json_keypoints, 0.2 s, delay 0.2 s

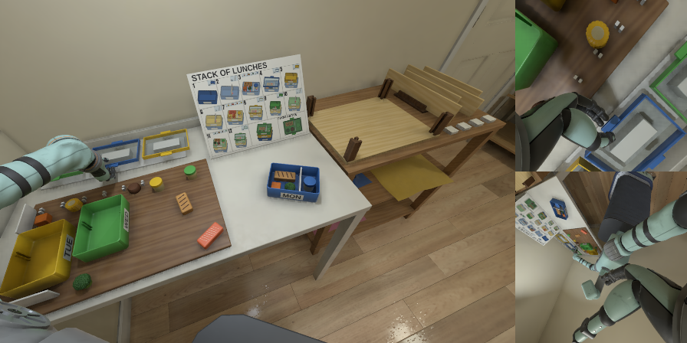R 139 -451 630, 38 83 41, -28 53 -80, 81, tips 13 -10 103, 18 89 104, 3 90 105. L 464 665 63, 76 50 -41, 34 23 91, 18, tips 13 -24 104, 20 -55 105, 6 -55 105. Base. Head 16 42. Camera 135 23 569, 63 21 -75, 28 -96 -3
{"right": {"points": [93.9, -550.7, 580.4, 153.4, -477.8, 670.3, 125.0, -424.7, 589.6], "thumb": [12.6, -10.4, 103.3], "index": [17.8, 89.0, 104.3], "middle": [3.4, 89.6, 105.3]}, "left": {"points": [372.8, 604.9, 112.5, 470.7, 669.5, 80.7, 457.6, 660.7, 45.6], "thumb": [12.7, -23.9, 104.1], "index": [19.8, -55.0, 105.0], "middle": [5.6, -54.9, 104.9]}, "base": [0.0, 0.0, 0.000], "head": [0.281, 0.727]}

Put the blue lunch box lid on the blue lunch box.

{"right": {"points": [93.9, -550.5, 580.3, 153.4, -477.7, 670.3, 125.0, -424.5, 589.7]}, "left": {"points": [375.0, 606.2, 92.7, 472.9, 670.9, 61.0, 459.7, 662.0, 25.8], "thumb": [12.7, -23.6, 104.2], "index": [19.9, -54.4, 105.2], "middle": [5.2, -54.7, 105.1]}}
